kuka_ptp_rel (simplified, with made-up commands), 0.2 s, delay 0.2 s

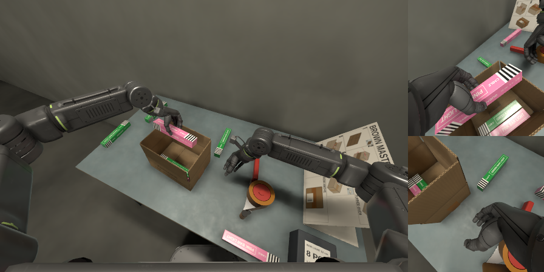R joints 54 48 -76 110 71 -66 83, 415 -92 149, -50 53 -68, 75 -12 -65, 40, tips 13 13 105, 18 65 105, 4 65 105, -10 66 102, -23 68 91. L joints 82 44 -89 94 91 -56 16, 538 115 256, -29 -10 -95, -78 60 17, 28, tips 12 -17 104, 18 -58 105, 3 -57 106, -10 -56 102, -23 -74 92. Torso joints 799. Base. Head 0 50. Camera 132 0 705, 64 0 -77, 0 -100 0

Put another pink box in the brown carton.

R: GRIP(39.2)
L: PTP_REL {A1 -4.13, A2 -3.05, A3 -1.04, A4 -5.21, A5 -1.18, A6 1.89, A7 -2.29}
L: GRIP(13.1)
